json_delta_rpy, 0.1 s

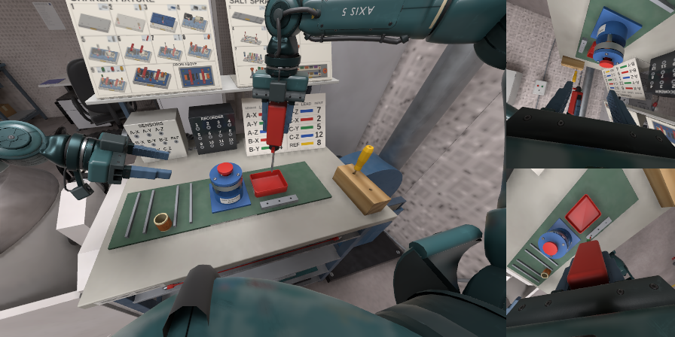R 471 -179 314, -1 0 -100, -48 -88 0, 42. L 457 102 262, 14 -85 -50, 99 16 0, 64. Base. Head -15 42. Camera 111 -22 520, 72 -19 -67, -26 -97 0

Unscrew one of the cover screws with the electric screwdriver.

{"right": {"position": {"x": 5.7, "y": 22.8, "z": 2.3}, "rotation": {"roll": 0.0, "pitch": 0.1, "yaw": -8.6}, "grip": 0.29}}
